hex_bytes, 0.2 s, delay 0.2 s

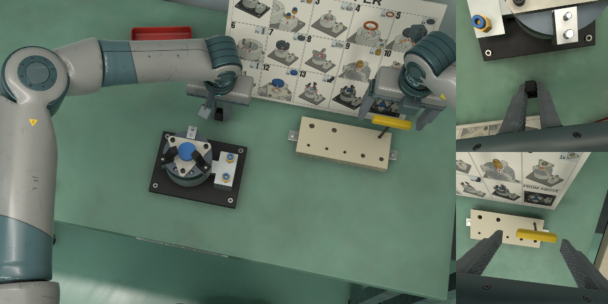R 338 1180 472, 0 100 0, 98 0 -20, 105. L -6 1302 530, 0 100 0, -98 0 19, 18. Base. Camera 1328, 1 95 32, 100 -1 0

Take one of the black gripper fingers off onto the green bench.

8008008008008008002E0800800800800800800FFF800800800
